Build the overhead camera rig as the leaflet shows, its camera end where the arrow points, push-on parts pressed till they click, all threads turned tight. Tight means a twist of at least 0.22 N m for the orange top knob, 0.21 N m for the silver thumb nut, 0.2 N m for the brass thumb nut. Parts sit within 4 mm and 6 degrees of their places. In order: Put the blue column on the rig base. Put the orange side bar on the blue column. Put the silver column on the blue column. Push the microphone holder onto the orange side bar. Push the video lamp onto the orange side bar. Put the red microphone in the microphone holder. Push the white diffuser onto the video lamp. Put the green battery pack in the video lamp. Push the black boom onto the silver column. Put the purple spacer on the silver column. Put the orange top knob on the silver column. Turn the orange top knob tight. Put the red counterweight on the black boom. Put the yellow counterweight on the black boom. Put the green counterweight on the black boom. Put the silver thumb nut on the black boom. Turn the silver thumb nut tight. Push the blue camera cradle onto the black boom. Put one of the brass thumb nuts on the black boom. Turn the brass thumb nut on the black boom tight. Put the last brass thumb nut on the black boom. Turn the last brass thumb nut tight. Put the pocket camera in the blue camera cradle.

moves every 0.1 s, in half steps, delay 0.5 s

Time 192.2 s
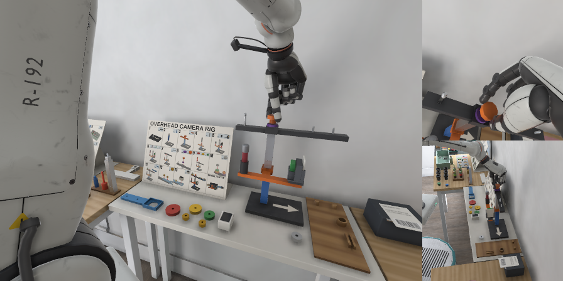C519 R550526409499600500556501583003t501549677i542583678m510563599r486558589l469558580e470457298

Rt516512496i491489495
Rt515514496i492487496
Rt512516496i495486496
Rt504500499i496501500
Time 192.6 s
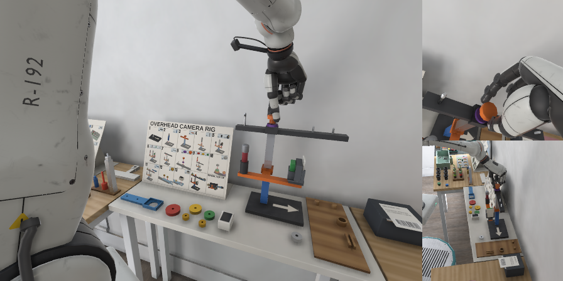C519 R550526409499600500556501583008t505545677i538586679m510563599r486558589l469558580e470457298

Rt501497499i499504500
Rt500496499i500505500
Rt495497500i504503500
Rt487501500i512499500
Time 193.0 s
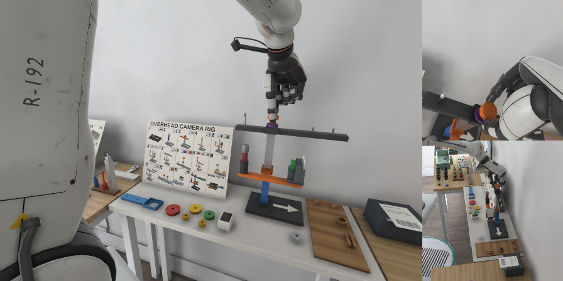C519 R550527409500600500556501583016t516540677i527591678m510563599r486558589l469558580e470457298

Rt480507500i518493500
Rt481511500i518490500
Rt490511500i509490499
Rt502512500i500489498
